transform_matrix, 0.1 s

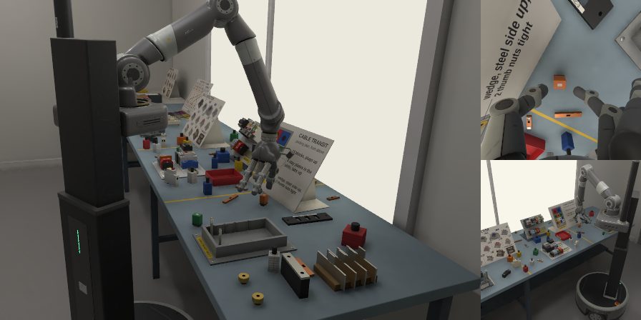R 415 -320 79, -7 0 -100, -99 -9 7, 48, tips 0 -37 175, 30 124 157, 0 34 178, -30 122 159. Base. Camera -770 -1126 608, 75 59 -29, 62 -78 3
matrix: 0.089 -0.993 -0.072 0.415 -0.996 -0.089 -0.004 -0.320 -0.003 0.072 -0.997 0.079; gripper: 0.048; thumb: 0.000 -0.037 0.175; index: 0.030 0.124 0.157; middle: 0.000 0.034 0.178; ring: -0.030 0.122 0.159
base: 0.000 0.000 0.000

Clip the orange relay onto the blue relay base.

matrix: 0.091 -0.993 -0.072 0.414 -0.996 -0.091 -0.004 -0.321 -0.002 0.072 -0.997 0.061; thumb: 0.000 -0.037 0.176; index: 0.030 0.125 0.157; middle: 0.000 0.035 0.178; ring: -0.030 0.126 0.155
